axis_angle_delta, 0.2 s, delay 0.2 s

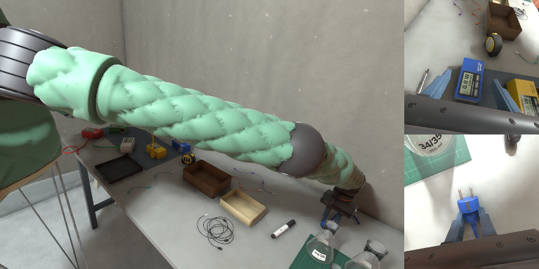R 631 -958 17, -10 5 -99, 43 91 0, 28. L 856 -121 92, -28 -71 -65, -93 37 0, 80. Base. Camera -175 -730 674, 82 36 -44, 43 -90 7

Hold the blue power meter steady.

right position: 0.0 0.3 1.5; gripper: 0.0
left position: 0.0 0.0 0.0
base: 0.0 0.0 0.0
